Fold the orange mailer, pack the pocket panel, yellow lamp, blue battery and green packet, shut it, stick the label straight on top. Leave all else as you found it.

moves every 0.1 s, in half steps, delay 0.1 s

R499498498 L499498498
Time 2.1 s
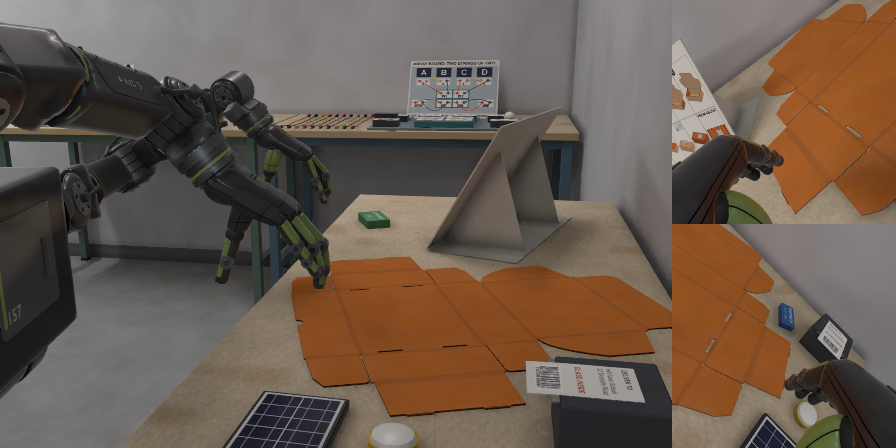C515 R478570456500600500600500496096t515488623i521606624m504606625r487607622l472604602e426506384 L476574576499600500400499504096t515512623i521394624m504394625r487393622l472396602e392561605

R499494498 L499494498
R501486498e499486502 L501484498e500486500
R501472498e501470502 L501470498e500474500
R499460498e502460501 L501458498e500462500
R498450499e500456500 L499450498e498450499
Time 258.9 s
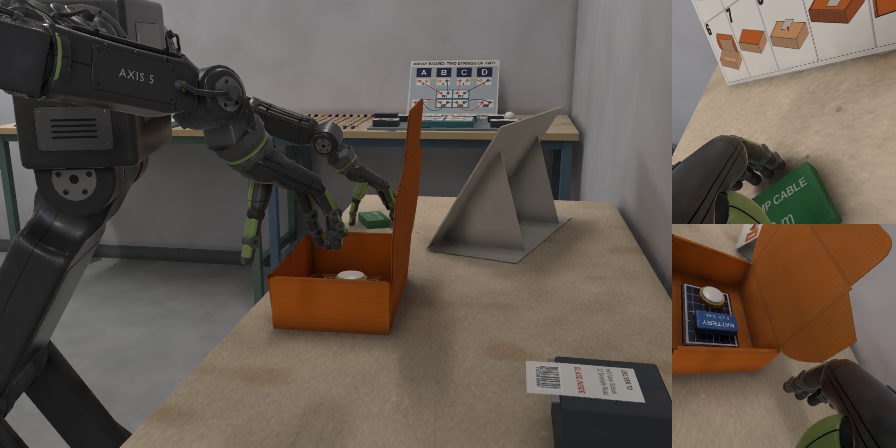C515 R481566471500600500580500560096t515490624i521603625m504604625r487605622l472604603e411498403 L517607663500600500403500477091t515507624i521400626m504400625r487400622l473403606e422532665

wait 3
L500500500
hold
hold
Lt500493500i500505500m500506500r500506500l500506503
Lt500487500i500511500m500512500r500512500l500512503
Lt500488500m500512500r500512500l500512503
Lt500488500i500509499m500512500r500512500l499511500
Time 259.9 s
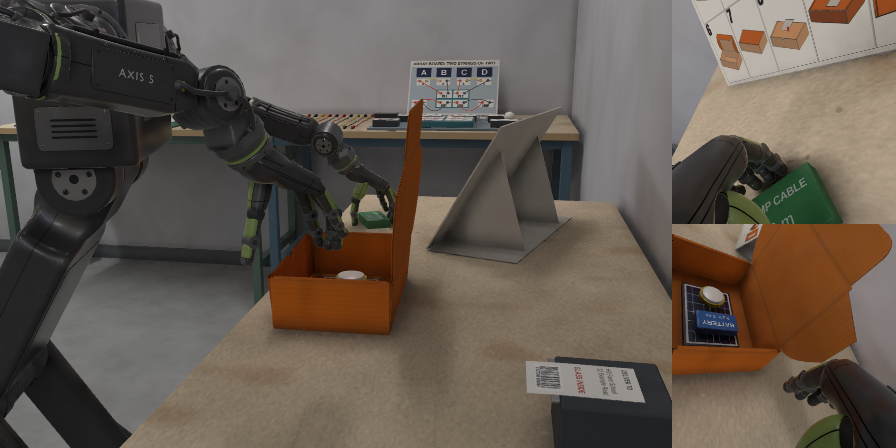C515 R481566471500600500580500560096t515490624i521603625m504604625r487605622l472604603e411498403 L517607664500600500403500477075t515498624i521409626m504408625r487409622l474414610e422532665

Lt500487500i500510499m500512500r500512500
Lt500488500i500511500m500512500r500511500l499503498
Lt500494500i500503500m500501500r500504500l500498499
Lt501480497i499509499m500503499r500502500l499500500
Lt502465492i499516497m500507498r500504499
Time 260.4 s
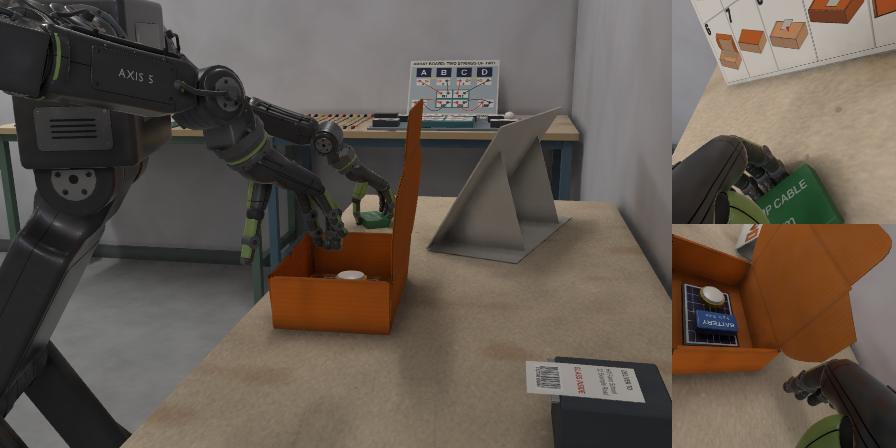C515 R481566471500600500580500560096t515490624i521603625m504604625r487605622l472604603e411498403 L517607663500600500403500477053t515488624i521420625m504420625r487422622l473421609e422532665

Lt503462490i499519497m500510498r501506499l500501500
Lt503462489i500522496m500512498l501503500
L500492500m500512498l501504500
L500454500t502464490l500503500
L500412500t501467492i499520497m501511498
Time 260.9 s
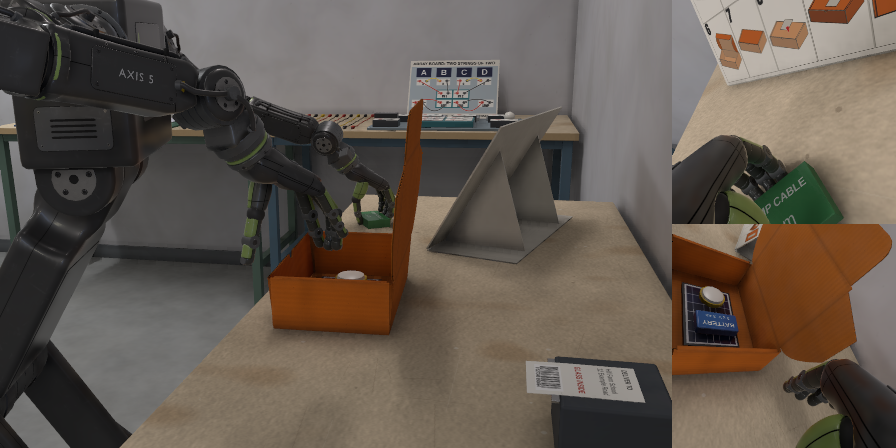C515 R481566471500600500580500560096t515490624i521603625m504604625r487605622l472604603e411498403 L517606663499600499403499478049t516485624i521421625m504421625r488422622l473424609e422532665

L498390498t500471493i500517497m501509498
L496392488500502500500t500474495i500514498m500508499r500504499
L493410462500504500500t499477495i500513498m500507498
L491434430500506500500t499479497i500511499m500506499r500503500
L490458408500506500500t499480497
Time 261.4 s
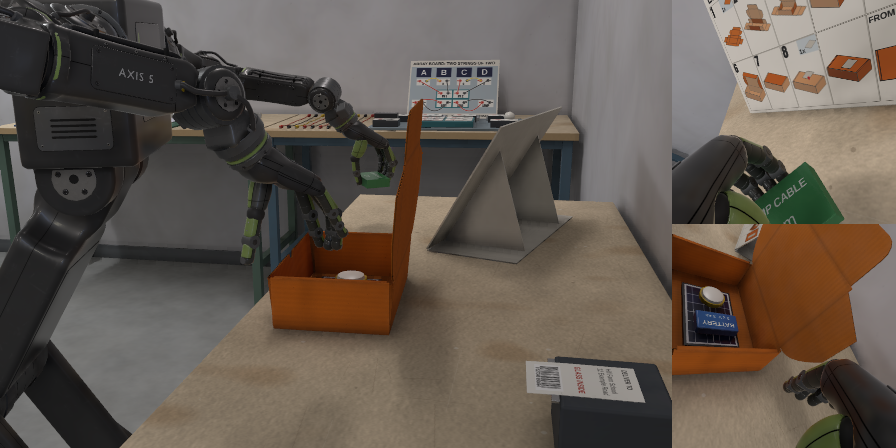C515 R481566471500600500580500560096t515490624i521603625m504604625r487605622l472604603e411498403 L517580658500600500402500479049t516486624i521421625m504422625r487423621l473425609e419520669

L488474397500506500500t499479497
L488482393498508502500t500477496i499512498r500504499
L488484395498508502500t500476495i499513498m500507498e528524489
L488486393500508500500t500475495l501500500e535530485
L488486393500508500500t500474495i500514498e541538480
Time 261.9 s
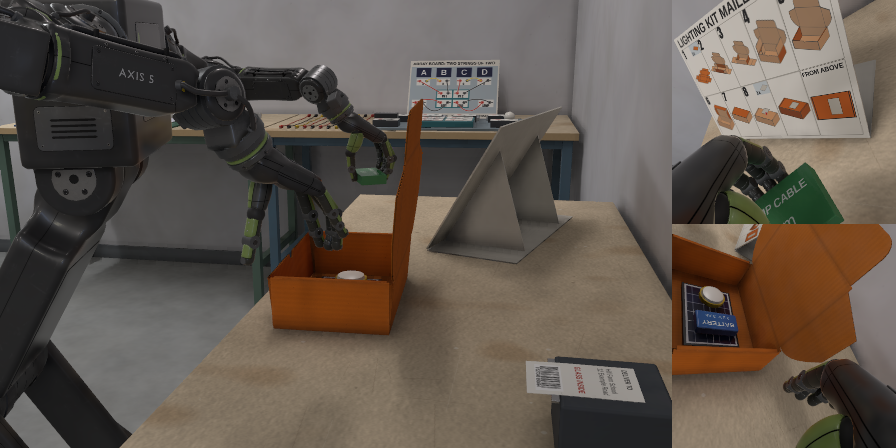C515 R481566471500600500580500560096t515490624i521603625m504604625r487605622l472604603e411498403 L514574630500600500401500486049t515486624i521421625m504422625r487423622l472425609e423524667

L486486393500508500500t500472494i500515497m501508498e547542474
L488484395500508500500
L488486395500508500500l499501500
L486484393500508500500
L486486395500508500500
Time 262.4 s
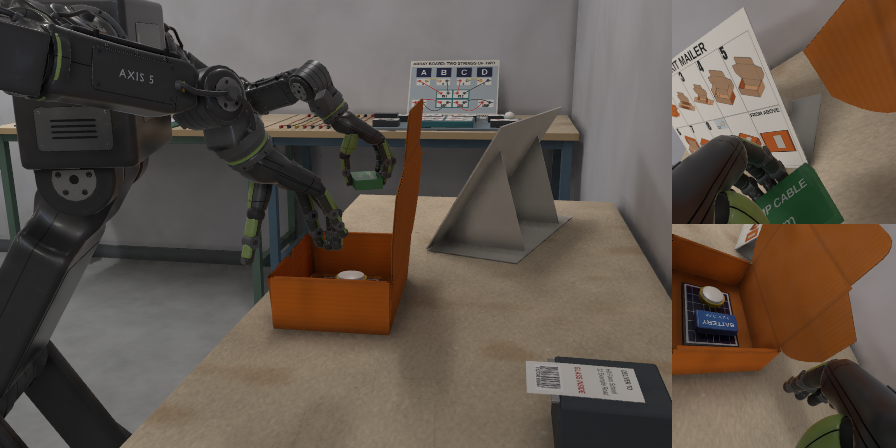C515 R481566471500600500580500560096t515490624i521603625m504604625r487605622l472604603e411498403 L511570601500600500400500493049t515486624i521422625m504422625r487423621l473425609e436535659

L486488395498508500500
L484492395498508502500
L482498395500510502500e563528428
L480508397500510500500e555526428
L478514399500512500500e545528426
